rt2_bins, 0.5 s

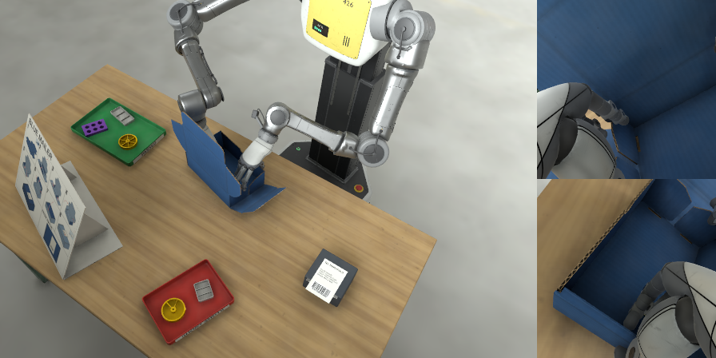R 574 -177 827, -4 -36 -93, 13 92 -36, 9, tips 17 31 121, 19 64 119, 7 47 70, -11 46 62. L 571 31 876, 8 1 -100, -100 -3 -8, 104, tips 9 11 133, 25 -109 136, 7 -126 131, -11 -106 131. Base. Camera 1223 615 2052, -47 -36 -81, -65 76 4

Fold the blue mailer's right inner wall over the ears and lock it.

0 128 125 128 168 123 128 255 128 127 128 128 128 128 128 129 127 128 128 128 128 128 128 128 128 128 13 128 128 128 128 128 128 128 128 128 128 128 128 128 128 128
